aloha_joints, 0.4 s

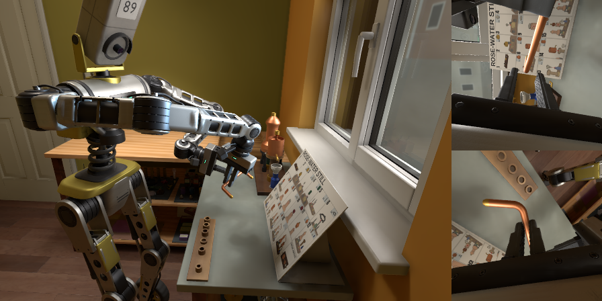R joints 92 -6 -109 53 -61 83 -25, 453 61 177, -29 5 -95, -94 18 30, 10. L joints 60 43 -108 128 -23 -97 11, 439 157 180, 95 12 -28, -29 5 -96, 30. Torso joints 466. Base. Camera 695 -657 579, -31 88 -36, 94 34 2
[1.056, 0.742, -1.889, 2.240, -0.404, -1.698, 0.201, 0.28, 1.603, -0.097, -1.903, 0.930, -1.059, 1.448, -0.444, 0.09, 0.466, 0.000, 0.000, 0.000]

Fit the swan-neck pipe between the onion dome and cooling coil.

[1.069, 0.750, -1.866, 2.145, -0.386, -1.587, 0.222, 0.28, 1.603, -0.097, -1.903, 0.931, -1.059, 1.448, -0.444, 0.00, 0.466, 0.000, 0.000, 0.000]
